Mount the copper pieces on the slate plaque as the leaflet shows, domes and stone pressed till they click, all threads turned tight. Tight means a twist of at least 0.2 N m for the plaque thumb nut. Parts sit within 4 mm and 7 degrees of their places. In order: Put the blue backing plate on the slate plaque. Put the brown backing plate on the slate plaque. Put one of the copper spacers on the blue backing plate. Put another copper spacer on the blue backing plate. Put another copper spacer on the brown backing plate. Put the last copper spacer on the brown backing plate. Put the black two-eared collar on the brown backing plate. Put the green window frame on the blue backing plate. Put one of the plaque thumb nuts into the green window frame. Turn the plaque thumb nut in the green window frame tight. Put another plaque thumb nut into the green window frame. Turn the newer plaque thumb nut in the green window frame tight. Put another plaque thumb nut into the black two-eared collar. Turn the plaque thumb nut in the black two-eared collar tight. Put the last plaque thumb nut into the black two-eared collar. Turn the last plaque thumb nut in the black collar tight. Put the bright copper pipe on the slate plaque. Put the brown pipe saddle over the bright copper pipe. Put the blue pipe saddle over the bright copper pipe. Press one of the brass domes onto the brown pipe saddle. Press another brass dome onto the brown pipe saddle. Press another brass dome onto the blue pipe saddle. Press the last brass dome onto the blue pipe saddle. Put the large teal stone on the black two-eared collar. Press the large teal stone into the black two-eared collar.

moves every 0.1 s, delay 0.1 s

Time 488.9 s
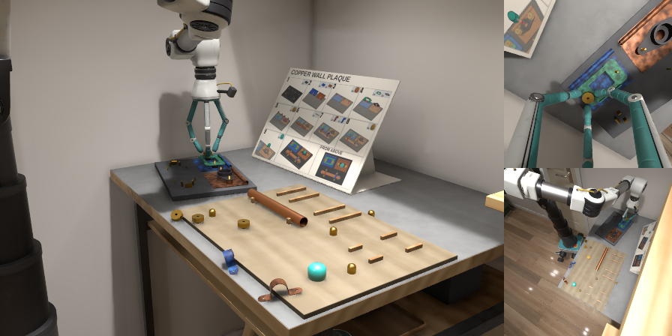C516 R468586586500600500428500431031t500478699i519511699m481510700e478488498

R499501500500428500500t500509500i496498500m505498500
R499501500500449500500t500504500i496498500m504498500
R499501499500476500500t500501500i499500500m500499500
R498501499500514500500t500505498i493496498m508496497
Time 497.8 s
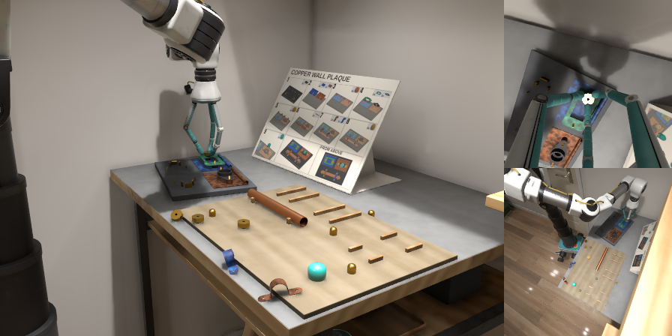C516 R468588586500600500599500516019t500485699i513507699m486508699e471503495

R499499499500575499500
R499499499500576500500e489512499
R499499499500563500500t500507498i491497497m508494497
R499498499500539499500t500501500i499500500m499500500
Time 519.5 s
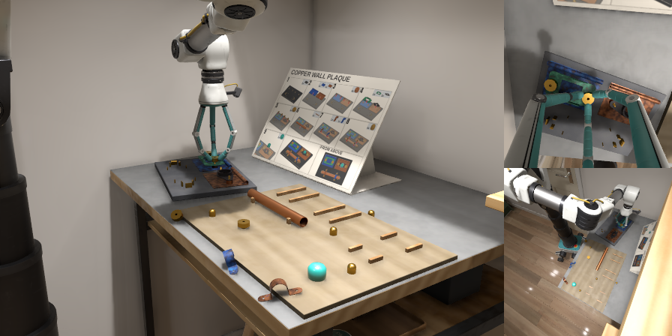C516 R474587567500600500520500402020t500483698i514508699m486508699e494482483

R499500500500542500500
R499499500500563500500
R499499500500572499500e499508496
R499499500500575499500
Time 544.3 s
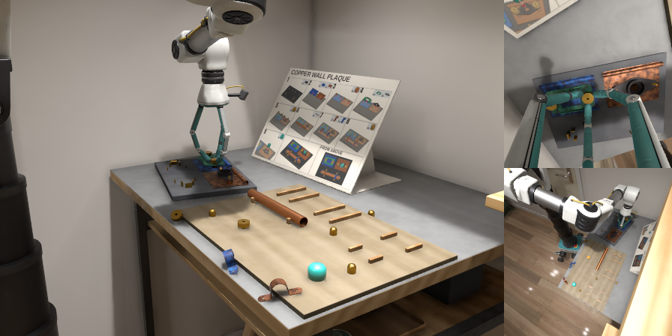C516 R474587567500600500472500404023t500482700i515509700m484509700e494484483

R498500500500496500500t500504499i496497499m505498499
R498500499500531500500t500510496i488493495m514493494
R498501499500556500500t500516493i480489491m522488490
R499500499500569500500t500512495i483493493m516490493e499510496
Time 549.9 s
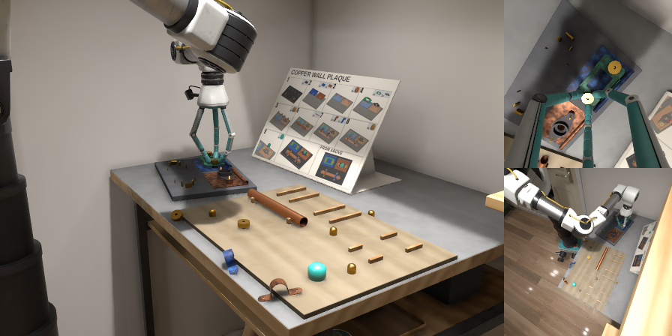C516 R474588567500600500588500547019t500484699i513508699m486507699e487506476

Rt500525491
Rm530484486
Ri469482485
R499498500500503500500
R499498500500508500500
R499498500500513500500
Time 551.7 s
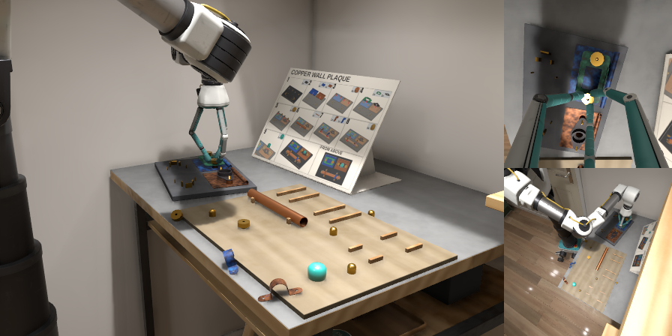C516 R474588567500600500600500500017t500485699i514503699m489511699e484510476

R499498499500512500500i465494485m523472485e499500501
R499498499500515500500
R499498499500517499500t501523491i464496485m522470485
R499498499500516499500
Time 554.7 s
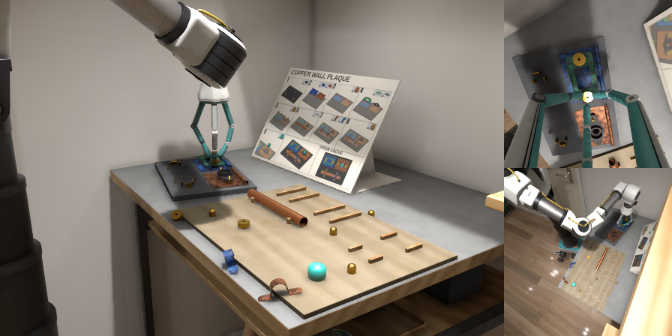C516 R475585567500600500592500461025t500482699i515508699m481509700e482512476

R498498500t500498501
Rt500498501
Ri501500501
R499496496500499500500
R501492489500498500500
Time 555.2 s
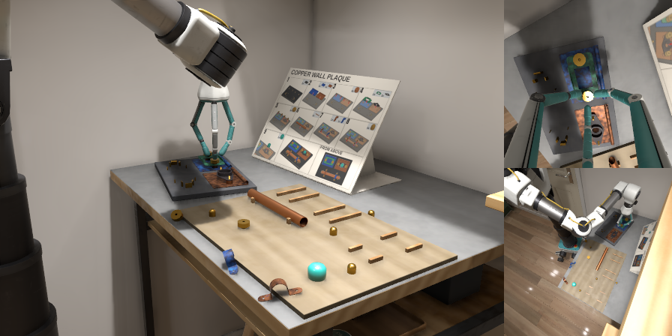C516 R474584567500600500592500461030t500479700i518511699m481510700e482512476

R504490476500489500500t500497500i502501500m498502500
R507491461500476500500
R511494447500461500500e533493451
R512496437500450500500e537487442
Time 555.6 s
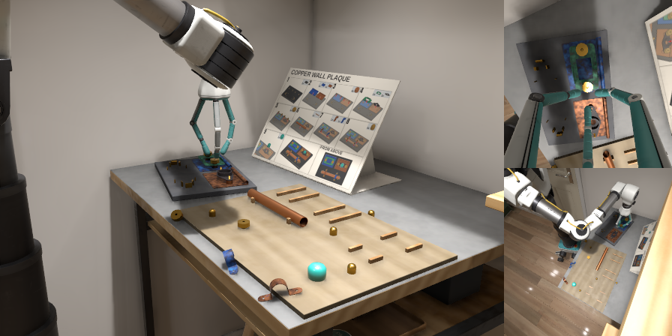C516 R476581561500600500596500472035t500476700i520511700m479512700e487512469

R513497432500443500500
R513498430499439500500
R513499429499438500500
R513499430499437500500
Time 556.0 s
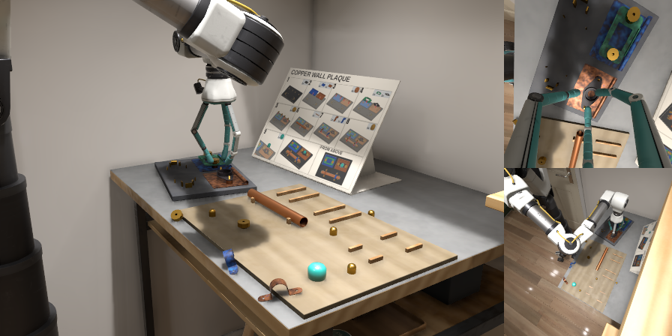C516 R482581536501600501590499543036t500475700i521512700m479512700e502506443

R513499430499437500500e521471434
R514499430499437500500e517467435
R514499430499438500500
R513499430499438501500
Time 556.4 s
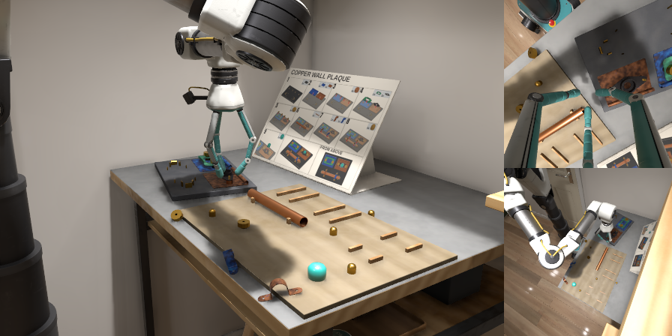C516 R487581512501600501538499592036t500475700i521512700m479512700e508495420

R513499430499438501500
R513500430499437500500
R512501434499442500500
R511503440499452500500
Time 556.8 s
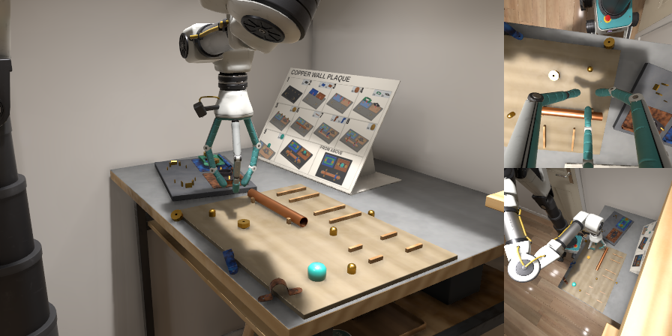C516 R493581488500600501467499594036t500475700i521512700m479512700e508485398

R509507452499466500500
R506511468500481500500
R502511482500491500500
hold
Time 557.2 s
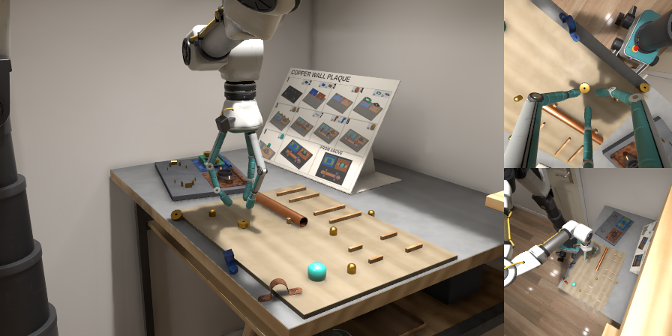C516 R496584473500600500434500575036t500475700i521512700m479512700e505479387

R499502498
hold
hold
R499499500
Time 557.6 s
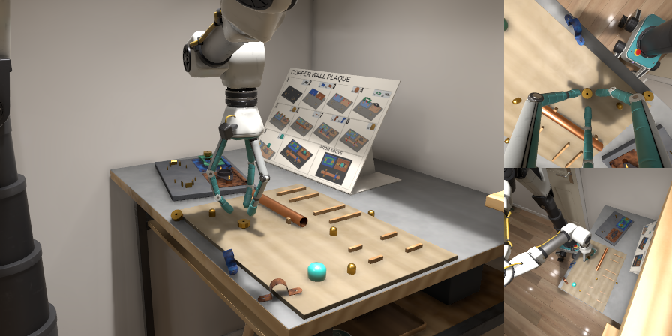C516 R496585472500600500433500574036t500475700i521512700m479512700e505479387

R499500500
R500505500
R500510500
R500514499
R499515500
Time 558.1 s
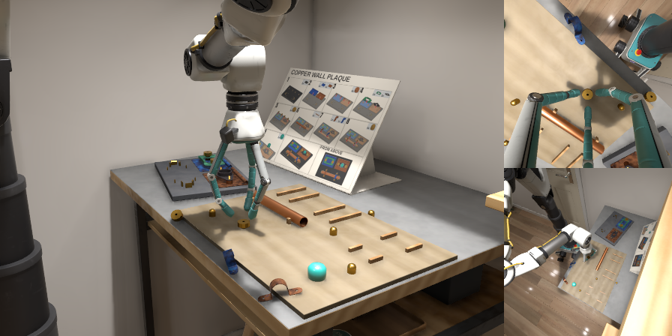C516 R497588472500600500433500574036t500475700i521512700m479512700e505481388

R499513500
R499509500t500503500i497498500m503498500
R499505500t500509500i492496500m508495500
R499503500t500502499i498499499m502499499
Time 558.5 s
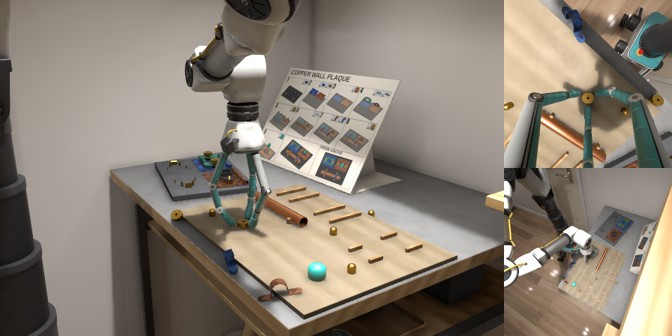C516 R497592472500600500433500574033t500477700i519511700m480511700e505482388

Rt500506498i492496497m508496497
Rt500502500i498499500m503499500
Ri497498501
Rt500499500i499499500m501499500
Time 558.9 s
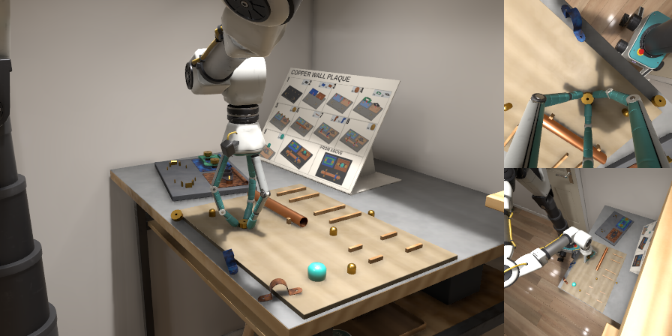C516 R497593472500600500433500574022t500482699i515509700m485509700e505483389

Rt500504498i493496497m506496497
Rt500509497i488493495m511493495
Rt500509497
Ri490494496
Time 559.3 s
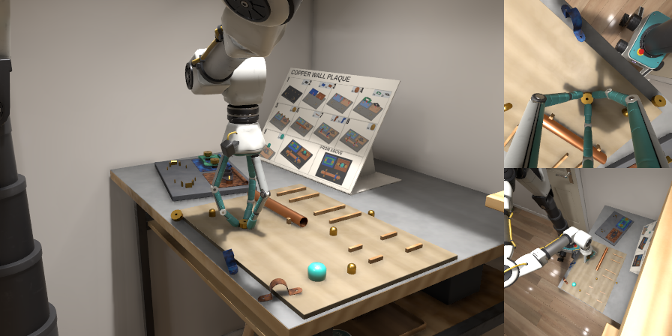C516 R497593472500600500433500574019t500483699i513508699m487508699e505483389

R498493500
R498484500499498500500
R497474509499491500500m510493496
R494468524500478500500e508493514
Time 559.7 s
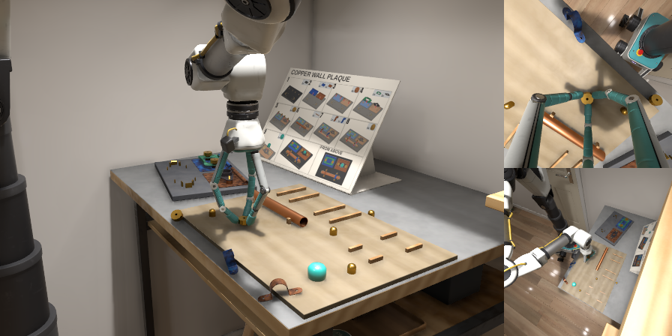C516 R497590472500600500432500573019t500483698i513508698m487508699e505482388

R490470542500464500500
R488477557500452500500
R486486566499445500500
R485492571500441500500
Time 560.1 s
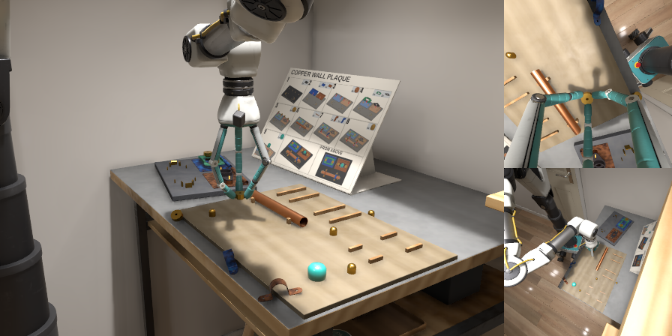C516 R494581486500600500408500538019t500483698i513508698m487508698e508482397

R484496572500440500500i491493496e510510570
R484498572501440500500e506506571
R484498572501440499500e502503572
R484498571501440500500e498500571
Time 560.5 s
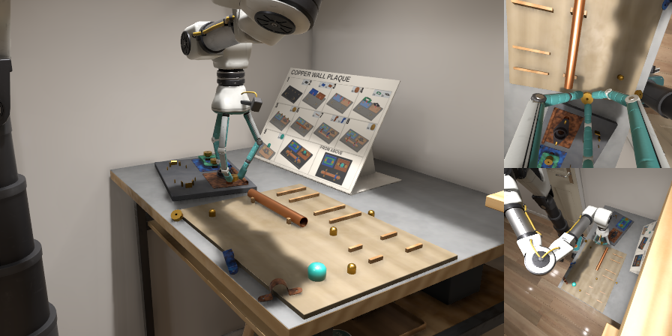C516 R489581510500600499405499470019t500482698i513508698m487508698e512486422

R484499571501439500500e494497571
R484499572501440500500
R484501568501445499500
R486502562501455499500
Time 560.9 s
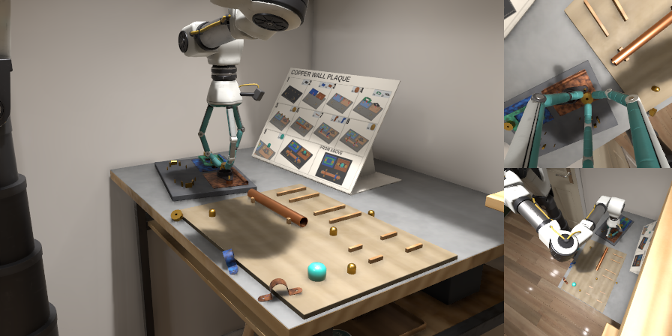C516 R483581538500600499454499411019t500482698i513507698m487508698e508486453

R488506549501468500500
R492509533501482500500
R495509518
R498506507
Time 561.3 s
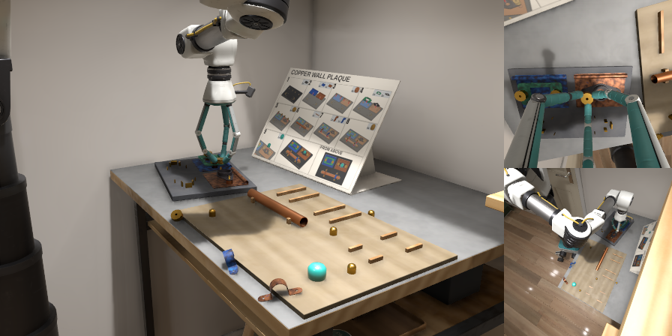C516 R480583551500600499480499402019t500482698i513507698m487508698e504486465

hold
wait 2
R498499500i491492496m509492496
R498499500500498499500
R498500500500489500500
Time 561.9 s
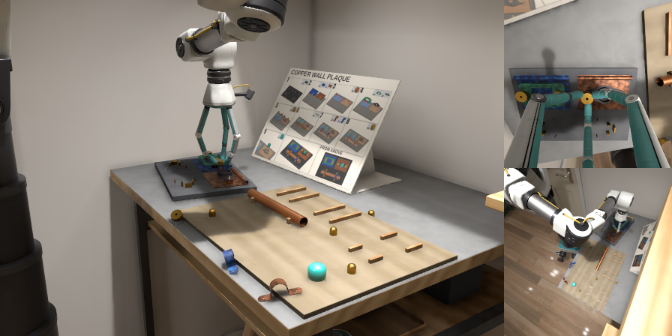C516 R480585552500600500481500402019t500482698i513507698m486507698e503487466

R498502500500479500500
R499503500500472500500
R499504500500470500500
R499503500500473500500
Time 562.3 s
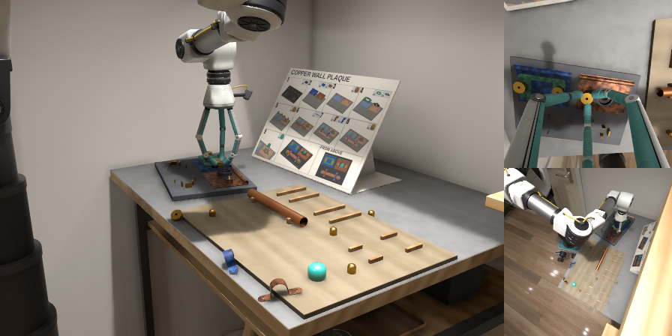C516 R480586552500600500505500400019t500482698i513507698m486507698e503486467

R499503500500483500500
R498502500500512500500
R498501500500542500500e498507499
R498500501500563499500
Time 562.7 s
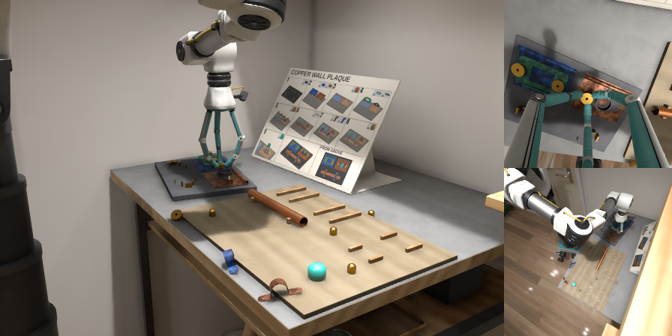C516 R480587552500600500519500402019t500482698i513507698m486507698e502487467

R498498501500572499500
R498499501500575499500
R498499501500576500500
R498499501500576500500
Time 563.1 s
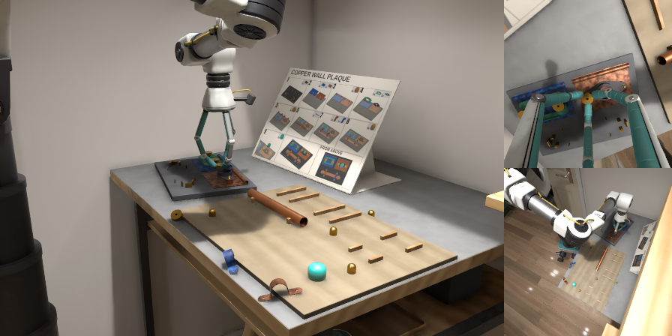C516 R479587552500600500445500417019t500482698i514507698m487508698e501491466

R499499501500576500500e495516496
R499499501500575499500
R499499501500575499500i490494496m507491496
R499499501500575499500
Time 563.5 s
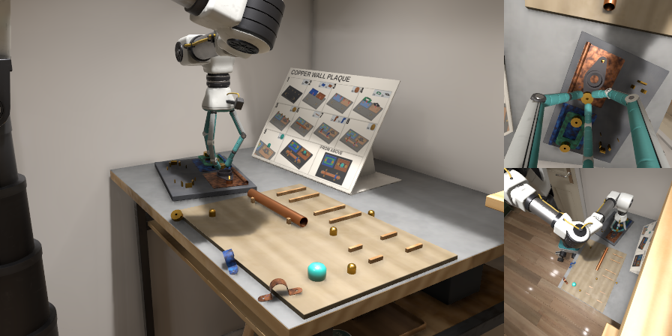C516 R479587552500600500400500501019t500482698i514506698m487508698e499498464

R499499501500576500500
R500499501500576500500
R500498500500576500500e491517496
R500498500500576499500
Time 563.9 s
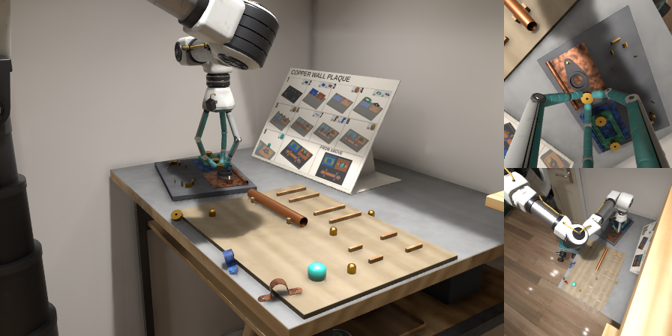C516 R479587553500600500430500571019t500482698i514507698m487507698e496504463

R500499500500575499500
R499499500500575499500
R499498500500575500500
R499499499500576500500e485521497
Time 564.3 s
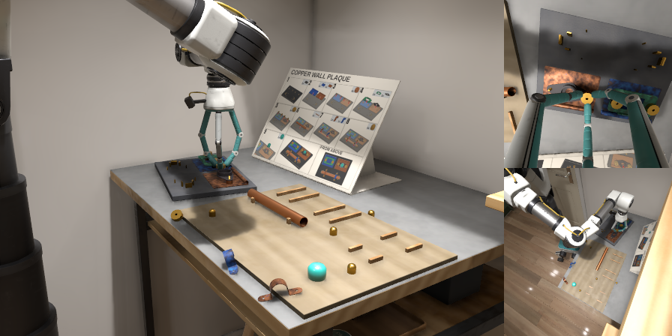C516 R480587553500600500510500599019t500482698i513507698m487507698e492510462

R499499499500576499500
R499498499500576499500
R499498499500575499500
R498498499501575499500e479522500
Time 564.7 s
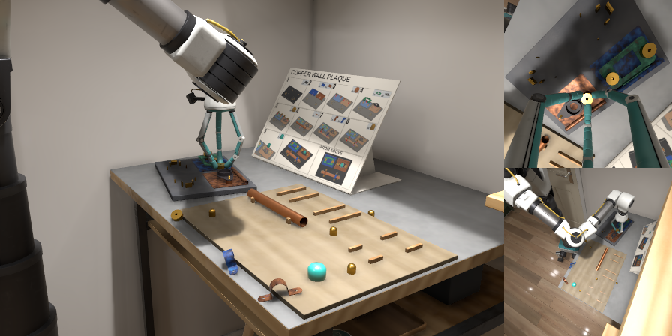C516 R480587552500600499584500555019t500482698i513507698m486507698e486518461

R498498499500575499500
R498498500500576499500
R498498500500572500500t500506498i493495497m506493497e473520504
R497497500500551499500t500502499i498498499m502498499
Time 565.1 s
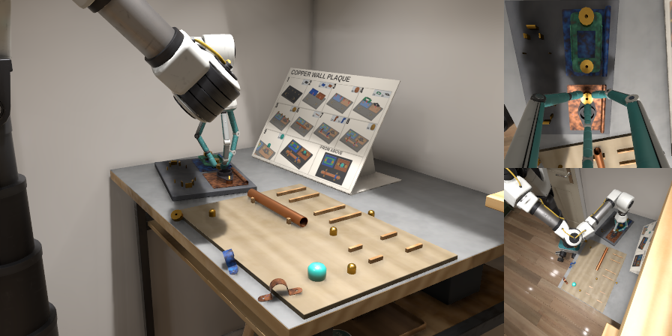C516 R480587552500600500592500460019t500482698i513507698m486507698e476527462

R497495501500528499500t500499500i501500500m499500500
R497495501500510499500t500498500i501500500m499500500
Ri501500500
hold
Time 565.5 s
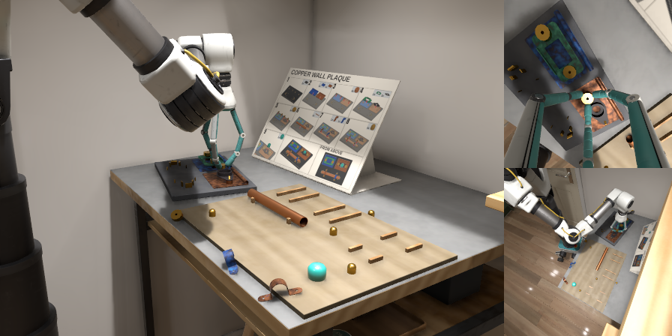C516 R480587552500600500572500431024t500481698i515508698m484509698e473529462

Rt500501500
hold
hold
R499497500500477500500
R499496500500454500500i499499499
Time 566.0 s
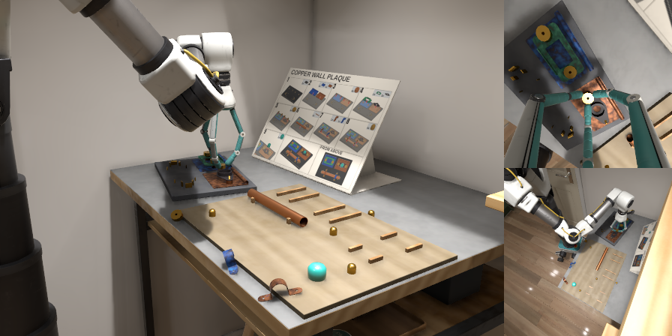C516 R480586552500600500576500435024t500481698i516509699m484509698e474529462

R499497500500437500500e528479496
R499498500500432500500
R499499500500430501500t500498501i503502501m498502501
R499499500500429501500
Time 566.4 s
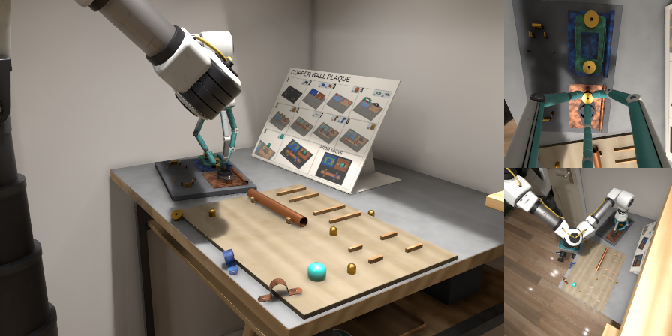C516 R480586552501600500600499496022t500481698i515507698m484508698e480524461

R499499499500429501500
R499499499500430500500i501501501m499501500e522476500
R499499499500430500500t500499500i501501500m499501500
R499499500500430500500i501501500m499501500
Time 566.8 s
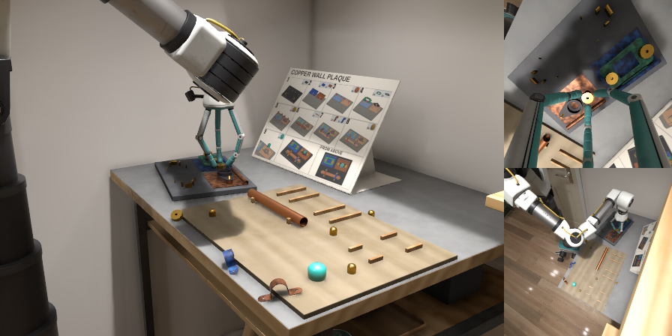C516 R480586552501600500563499578028t500479699i518510699m482510699e490514461

R498498500499429501500i501501500m499501500
R498498500499429500500
R499498500500429500500
R499499499500430500500
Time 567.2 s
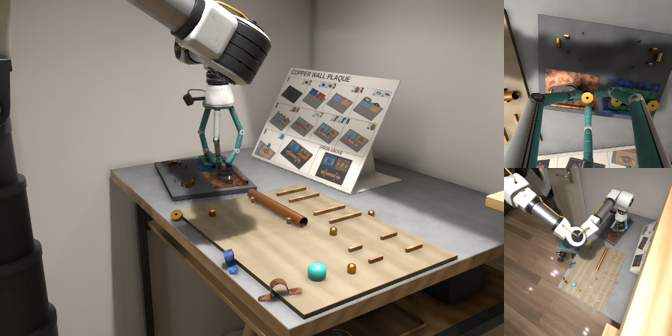C516 R480586552501600500485500599030t500479699i519511699m482511699e494508462

R499499499500430501500e512479503
R499499500499430500500
R499499500499429500500
R499499500500429500500
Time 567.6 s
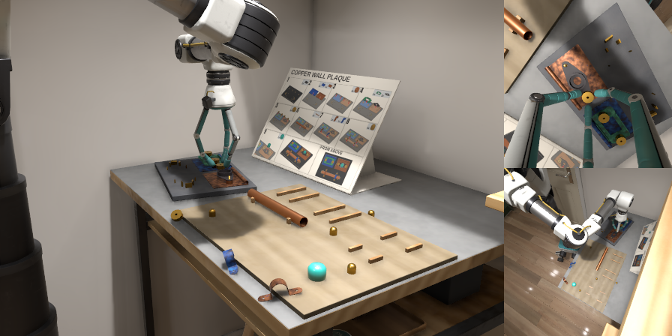C516 R480586552500600500417501556030t500479699i519511699m481511699e498501463

R499499500500429500500
R499498499500429500500
R499498500500429500500e507481505
R498499500500430500500
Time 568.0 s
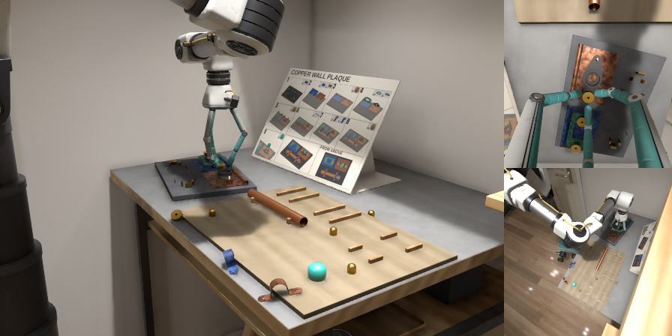C516 R480586552500600500403500476030t500479699i519511699m481511699e500495465

R499499500500430500500
R498499499499430500500t500502500i498499500m502499500
R499500499499429500500t500504500i494496500m506496500
R499501500500433500500i497498500m503498500
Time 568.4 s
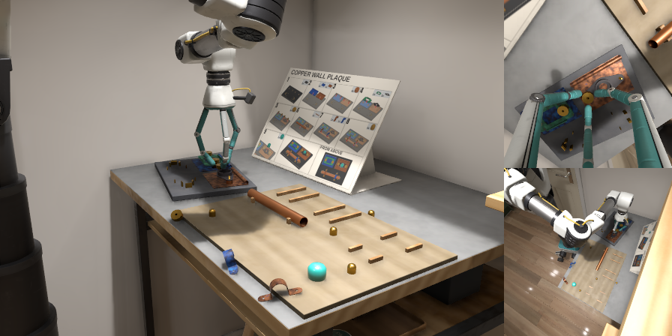C516 R480586552501600500452500412026t500481699i517509699m483510699e502490466

R499503500500452501500t500504500i497498500m503498500
R499502500500478500500t500501500i499500500
R499501500500515500500t500504499i493496498m509496498
R498500500500546500500t500508497i487492495m515493495e498509497
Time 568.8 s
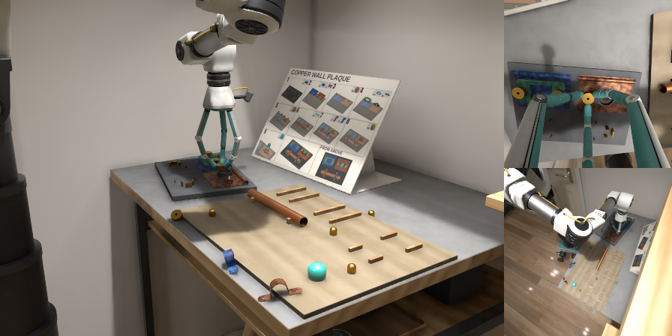C516 R480587552500600500484500401022t500483699i515508699m485508699e502489467

R499500500500565500500i487493495m513493495
R499500500500573499500i486495496
R499500500500575499500t500508498
R499499500500575499500t500509497i484494494m513492495e496514494
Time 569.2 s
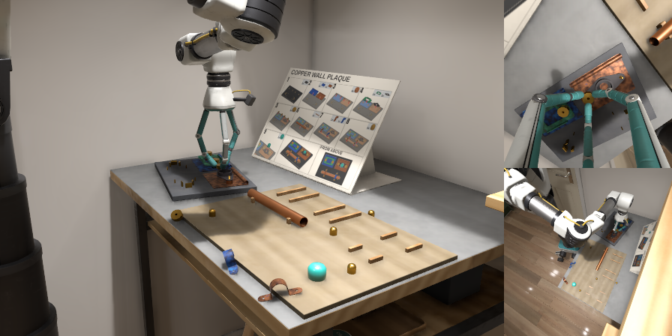C516 R480587552500600500418500442019t500484699i515507699m487508699e500494466

R499499499500575500500t500510496i482492493m515491494
R499499500500576500500t500511496i481492493m516491494
R499499500500576500500
R498499500500576499500
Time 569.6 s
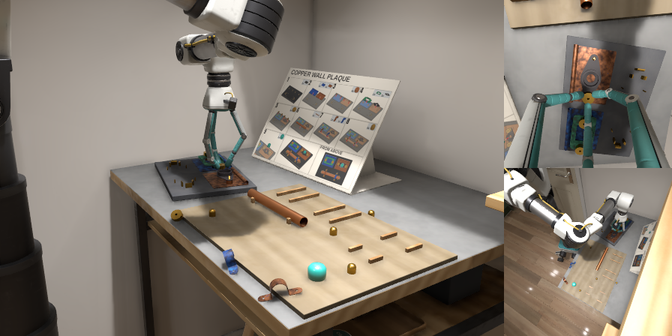C516 R480587552500600500401500516019t500484698i514507699m487508699e499497464

R498499500500575499500m517492494
R498499500500575499500e491518496
R498499500500576500500
R498499500500576500500
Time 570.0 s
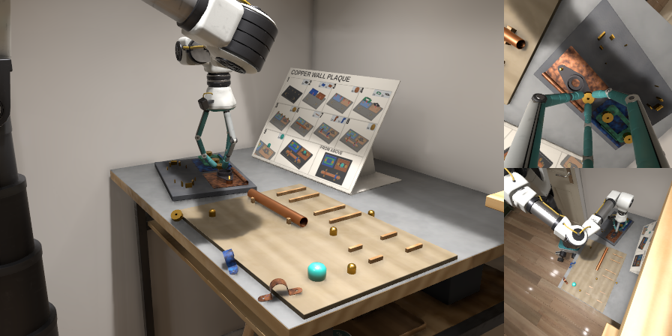C516 R480587552500600500450500586019t500484698i514507699m487508699e496504463

R498499500500576500500
R498499501500575499500
R498499501500575499500e485521498
R498499501500576499500
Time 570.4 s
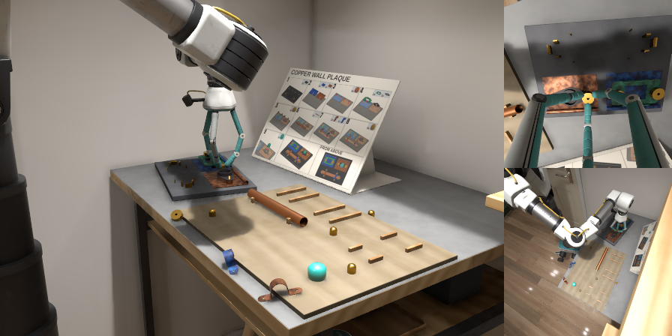C516 R480587552500600500545500589019t500484698i514507699m486508699e490513461

R498499501500576499500
R498499501500576499500
R499499501500575499500e478522500
R499499501501575499500
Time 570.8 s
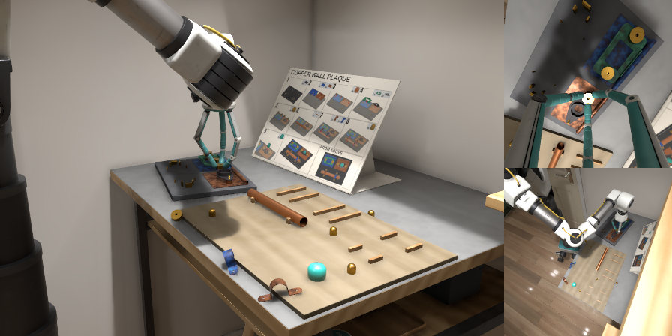C516 R480587552500600499598500521019t500484698i514508699m486508699e483521461

R499499501501576499500t500510497i482492493m518493493
R499499501500576499500e473521503
R499499501500576500500
R499499501500571499500t500507498i486494495m514494495
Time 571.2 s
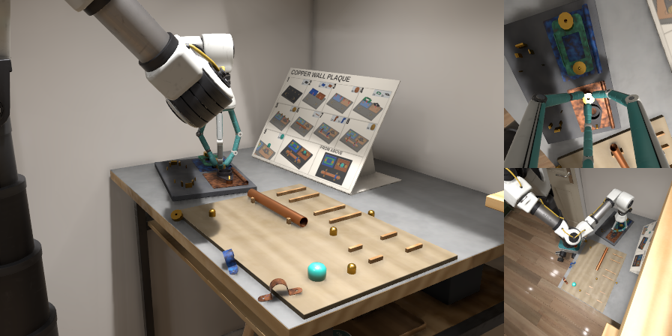C516 R480587552500600500585500447019t500484698i514508699m486508699e476527462

R499498500500551499500t500502500i495498499m505498499
Rt500499500i501500500m499500500
R499498500500510499500t500498500i501500500
Rt500498500i501501500m498500500
